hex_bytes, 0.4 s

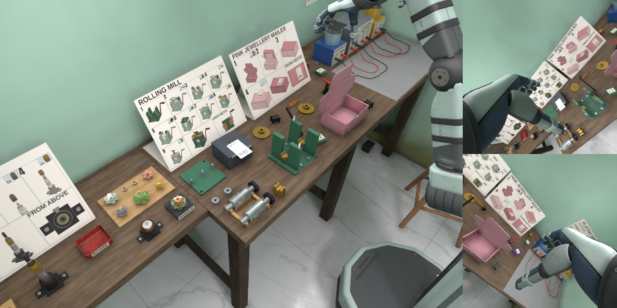R 610 512 1151, 0 100 0, -68 0 73, 81, tips 13 -10 103, 18 89 104, 3 90 105, -11 90 102. L 270 439 847, 0 100 0, 69 0 -73, 81, tips 13 10 103, 18 -89 104, 3 -89 105, -11 -90 102. Base. Camera 996, -2 72 69, 100 2 0

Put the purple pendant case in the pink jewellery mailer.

8027FF7FF8008008000008008008008008008008008008008008008007FE8017FF8008008000008008008008008008008008008008008008008B9638858
